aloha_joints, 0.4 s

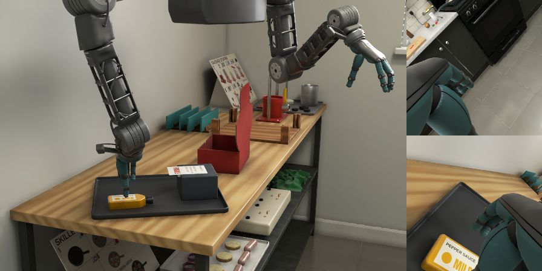R joints 17 83 -98 100 108 -44 -152, -1 -430 66, -9 7 -99, -80 59 12, 71, tips 15 4 124, 21 90 125, 4 90 125, -13 91 122. L joints -3 11 -17 134 -3 -93 20, 428 167 330, 0 0 -100, -100 0 0, 96, tips 15 12 123, 21 -106 124, 4 -106 125, -13 -107 122. Torso joints 665. Base. Camera 1115 -1362 589, -64 73 -25, 75 66 1
[-0.060, 0.194, -0.291, 2.343, -0.046, -1.617, 0.342, 1.00, 0.015, 0.012, 0.123, 0.021, -0.106, 0.124, 0.004, -0.106, 0.125, -0.013, -0.107, 0.122, 0.300, 1.443, -1.715, 1.742, 1.893, -0.762, -2.659, 0.74, 0.015, 0.004, 0.124, 0.021, 0.090, 0.125, 0.004, 0.090, 0.125, -0.013, 0.091, 0.122, 0.665, 0.000, 0.000, 0.000]

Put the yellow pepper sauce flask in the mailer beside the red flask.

[-0.061, 0.194, -0.291, 2.343, -0.046, -1.616, 0.342, 1.00, 0.015, 0.012, 0.123, 0.021, -0.106, 0.124, 0.004, -0.106, 0.125, -0.013, -0.107, 0.122, 0.267, 1.316, -1.705, 1.587, 1.937, -0.747, -2.709, 0.75, 0.015, 0.003, 0.124, 0.021, 0.090, 0.125, 0.004, 0.090, 0.125, -0.013, 0.091, 0.122, 0.665, 0.000, 0.000, 0.000]
